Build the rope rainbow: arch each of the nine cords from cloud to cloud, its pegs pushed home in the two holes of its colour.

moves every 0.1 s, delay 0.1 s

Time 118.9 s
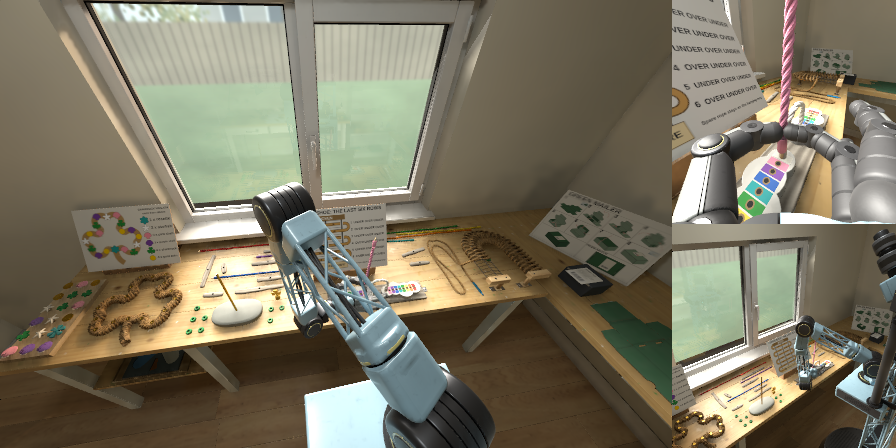C541 R538703388579504562562500421000t500487658i530594676m500509660r470595677e476586355

R502504503
hold
hold
hold
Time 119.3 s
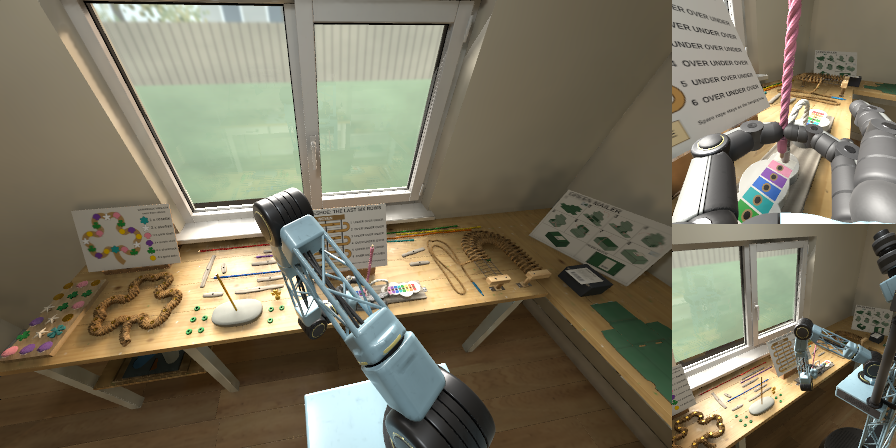C541 R539704389578503563563500422000t500487658i530594676m500509660r470595677e475587355

hold
hold
hold
hold
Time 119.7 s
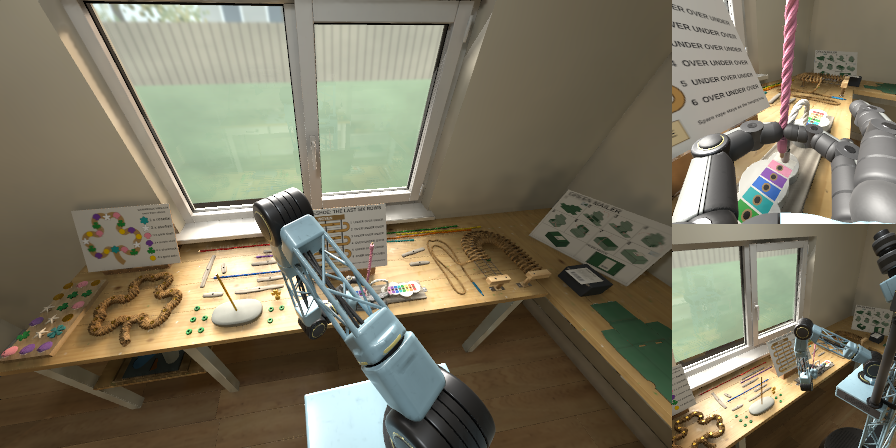C541 R539704389578503563563500422000t500487658i530594676m500509660r470595677e475587356

hold
hold
hold
hold
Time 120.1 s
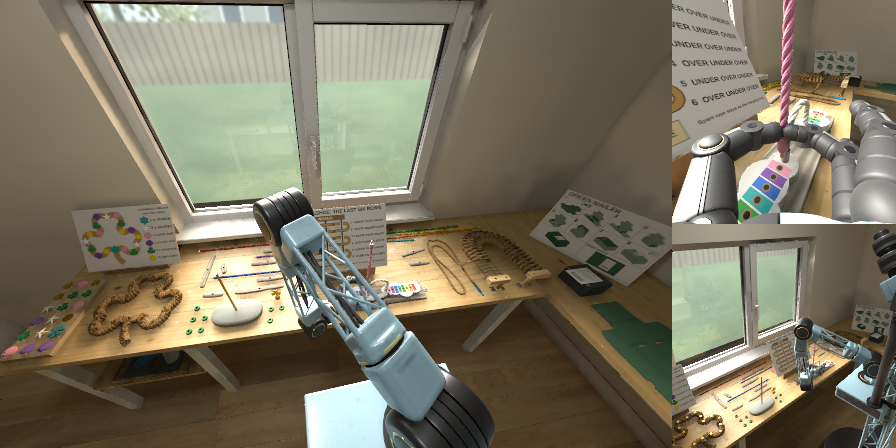C541 R539704389578503563563500422000t500487658i530594676m500509660r470595677e475587356

hold
hold
hold
hold
